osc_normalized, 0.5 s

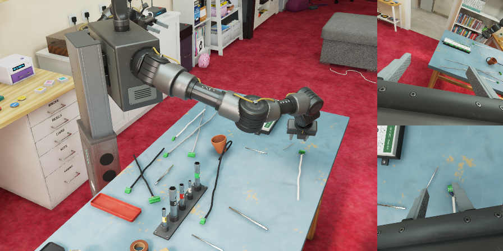R 603 -481 83, 33 42 -85, 78 -63 -1, 47. L 436 465 327, 62 -73 -29, -75 -66 6, 110. Base. Camera -430 -1436 966, 40 75 -52, 88 -48 -2

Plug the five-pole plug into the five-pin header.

[0.069, -0.081, -0.211, -0.017, 0.011, -0.014, 0.14, 0.000, 0.000, 0.000, 0.000, 0.000, 0.000, -1.00, 0.000, 0.000, 0.000]
